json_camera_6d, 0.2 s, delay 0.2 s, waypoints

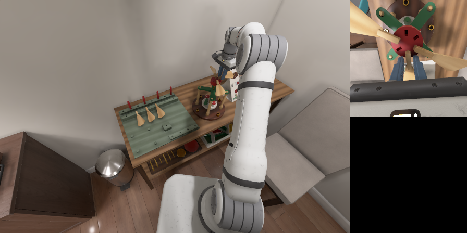R 274 -239 830, 0 61 79, -51 -68 53, 19. Camera 776, 0 -61 -79
{"arm": {"position": [0.274, -0.239, 0.830], "rotation": [-0.863, 0.397, -0.312, -0.505, -0.681, 0.530], "gripper": 0.019}}

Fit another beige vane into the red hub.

{"arm": {"position": [0.274, -0.240, 0.830], "rotation": [-0.863, 0.398, -0.311, -0.505, -0.681, 0.530], "gripper": 0.018}}
